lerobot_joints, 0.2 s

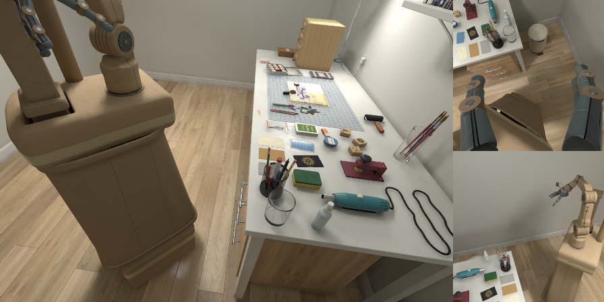R joints 148 -2 96 13 105 -35, -56 -261 497, 39 -61 -69, -86 -51 -3, 106, tips 0 -63 122, 10 62 123, -10 62 123. Torso joints 532. Camera -113 -727 609, 49 56 -66, 79 -61 7
{"j1.pos": 148.2, "j2.pos": -1.6, "j3.pos": 96.4, "j4.pos": 12.8, "j5.pos": 105.5, "j6.pos": -35.1, "grip.pos": 100, "thumb_x.pos": 0.0, "thumb_y.pos": -63.4, "thumb_z.pos": 122.3, "index_x.pos": 9.7, "index_y.pos": 62.3, "index_z.pos": 123.3, "middle_x.pos": -9.7, "middle_y.pos": 62.3, "middle_z.pos": 123.3, "t1.pos": 532.4}

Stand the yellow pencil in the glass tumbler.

{"j1.pos": 144.4, "j2.pos": -1.7, "j3.pos": 97.3, "j4.pos": 13.0, "j5.pos": 101.6, "j6.pos": -29.4, "grip.pos": 89, "thumb_x.pos": 0.0, "thumb_y.pos": -53.2, "thumb_z.pos": 122.3, "index_x.pos": 9.7, "index_y.pos": 52.1, "index_z.pos": 123.3, "middle_x.pos": -9.7, "middle_y.pos": 52.1, "middle_z.pos": 123.3, "t1.pos": 532.4}
